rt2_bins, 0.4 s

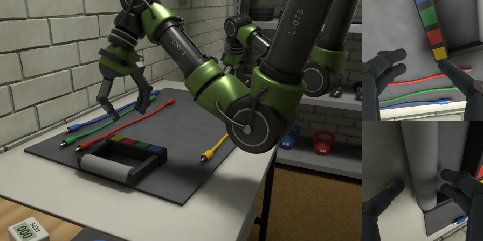R 460 -327 31, 17 39 -91, -1 92 39, 51, tips 0 -35 146, 12 33 146, -12 33 147. L 475 211 109, -2 -12 -99, 42 90 -12, 45, tips 0 31 145, 12 -30 147, -12 -31 147. Base. Camera 34 751 349, 45 -81 -36, -87 -49 1

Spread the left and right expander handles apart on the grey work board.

0 128 128 128 129 127 129 149 128 128 128 128 128 128 128 128 128 151 43 124 135 129 64 162 128 128 128 128 128 128 128 128 128 128 128 128
